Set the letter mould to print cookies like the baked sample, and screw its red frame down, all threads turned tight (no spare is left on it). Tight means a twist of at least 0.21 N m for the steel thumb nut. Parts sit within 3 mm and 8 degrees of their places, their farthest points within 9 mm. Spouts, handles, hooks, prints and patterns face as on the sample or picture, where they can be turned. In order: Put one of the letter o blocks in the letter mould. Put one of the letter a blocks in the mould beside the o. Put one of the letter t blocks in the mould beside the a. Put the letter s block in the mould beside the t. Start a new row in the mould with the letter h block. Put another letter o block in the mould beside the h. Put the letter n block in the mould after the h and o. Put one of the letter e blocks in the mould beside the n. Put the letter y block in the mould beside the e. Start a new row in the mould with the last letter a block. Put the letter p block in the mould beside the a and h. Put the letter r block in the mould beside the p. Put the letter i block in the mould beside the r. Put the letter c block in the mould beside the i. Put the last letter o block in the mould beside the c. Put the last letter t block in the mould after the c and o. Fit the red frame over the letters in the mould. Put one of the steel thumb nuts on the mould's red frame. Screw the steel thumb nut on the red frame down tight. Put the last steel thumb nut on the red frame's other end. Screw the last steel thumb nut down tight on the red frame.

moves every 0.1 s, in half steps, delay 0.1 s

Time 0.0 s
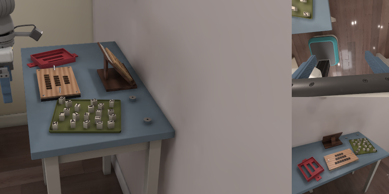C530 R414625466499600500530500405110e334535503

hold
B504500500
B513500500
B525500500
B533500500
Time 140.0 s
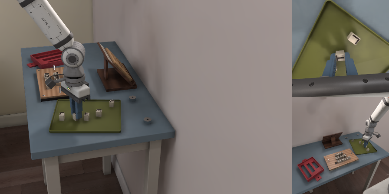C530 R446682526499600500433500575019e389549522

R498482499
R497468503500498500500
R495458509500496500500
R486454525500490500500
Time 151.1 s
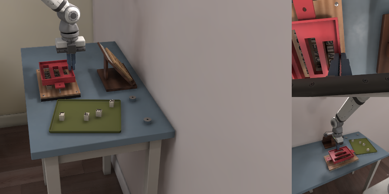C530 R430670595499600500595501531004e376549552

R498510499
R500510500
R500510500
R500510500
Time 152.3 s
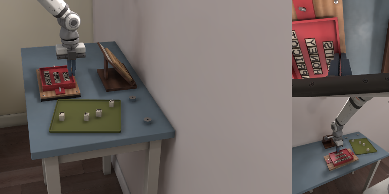C530 R430677595499600499595501531004e379551554

hold
hold
R500500500501500498510
R500500500501500498509
hold
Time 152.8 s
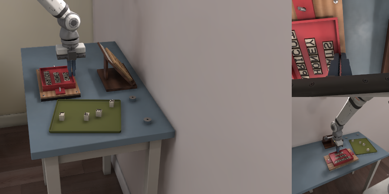C530 R430677595500600499595500531004e380552554

hold
R498498499
R498492499
R501486498
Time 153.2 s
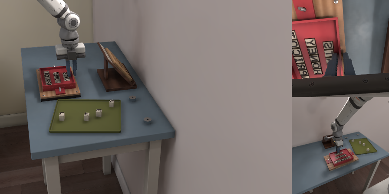C530 R430676595500600499595500531013e379551554

R504478493
R512474483500500500518
R525476462
R540482439499500502524
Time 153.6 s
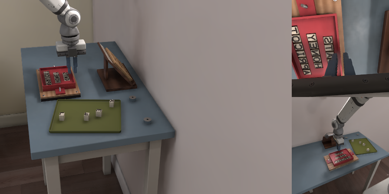C530 R432672593500600499595500531013e378550552

R560492418499498502500
R574498406
R580500401
R583500403501498498500
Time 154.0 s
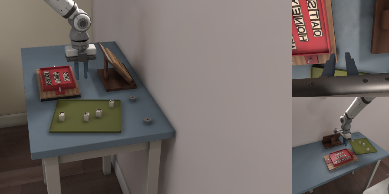C530 R445670575499600500595501532026e383550544

R587500406
R590498409498498499500
R594498415498498499500
R597500420
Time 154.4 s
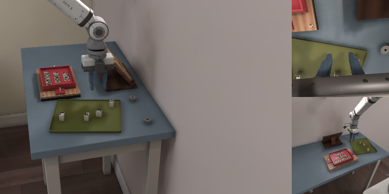C530 R461670557499600500594501533037e392553536

R600500423
R602500423500498500500
R605504428
R605510433499498497500
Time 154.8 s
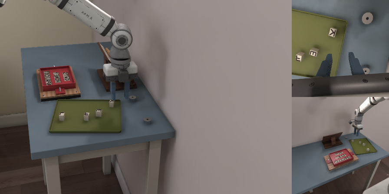C530 R486670539499600500594501534037e405563528

R598518443499498497500
R582524455
R557528472
R535528484
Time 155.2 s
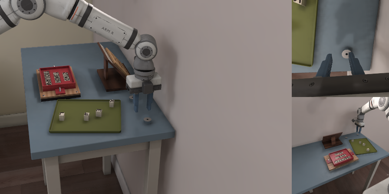C530 R505675527499600500594501535037e418579523

R516522495
R504516499
hold
hold
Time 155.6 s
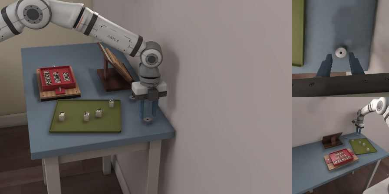C530 R508679526499600500594501535037e422585522

hold
R500500500
R501502503500502500500
R501506504500504500500
R501510504
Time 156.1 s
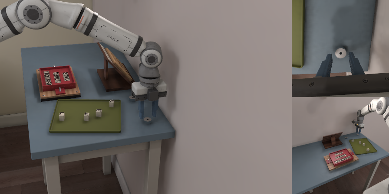C530 R508679526500600500594500535037e422585522

R499514502
R500516500
R500516500
R500512500
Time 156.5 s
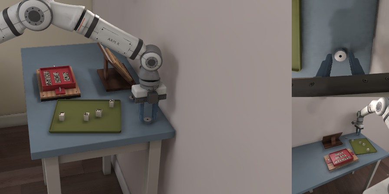C530 R508682527500600500594501533037e423587522

R500508500
hold
hold
R500498500500500500482
hold
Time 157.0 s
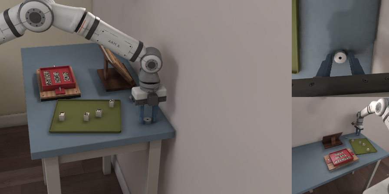C530 R508684527500600500594501533037e423588522

hold
hold
hold
hold
R498490499
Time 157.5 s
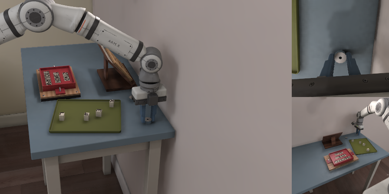C530 R508684527500600500594501533026e423588522

R496480501500500500490
R486466506
R470458514500498500500
R445450527500494500500
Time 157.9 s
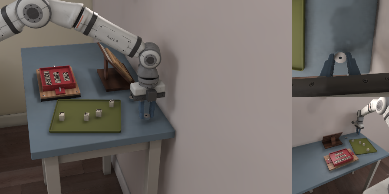C530 R507680527499600500594501533026e422585523

R419452537500490500500
R394462548500488500500
R379474556499486502500
R372486560499486502500
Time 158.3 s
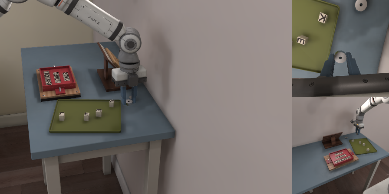C530 R488670536500600500591500541026e409568526

R369494561499486502500
R370500559501486503500
R372500560501486503500
R372500560499486502500
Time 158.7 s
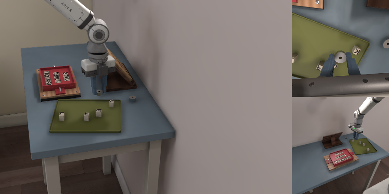C530 R460669549500600499587501550026e392553531

R372500560500486500500
R379504556502486501500
R392508550501488503500
R418510539499492502500
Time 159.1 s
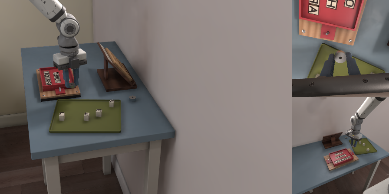C530 R434670561500600500581500559026e376544535

R445512527499494502500
R474510515
R492508506
hold
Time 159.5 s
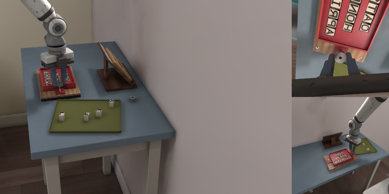C530 R424672566499600499579501561026e371542538

hold
hold
R500502500
R500506500
R500510500
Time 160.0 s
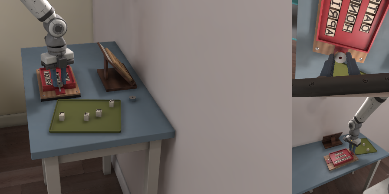C530 R424672566499600499579501561026e371542538

R502512501
R500512500
R500510500
R500510500
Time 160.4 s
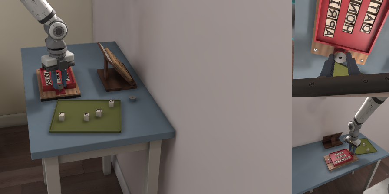C530 R424674566499600499579501561026e373543539

R500508500
R500506500
R501502498501498498500
hold
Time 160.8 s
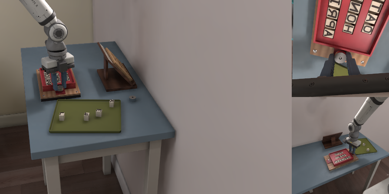C530 R424676566499600499579501561025e374544539

hold
R500502500500514500500
R500502500500530500500
R500502500500546500500
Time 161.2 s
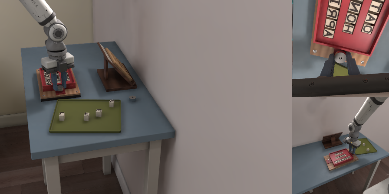C530 R424676566499600499579501561025e374544539

R500502500500556500500
R500502500500560500500
R500502500500560500500
R501502498500550500500
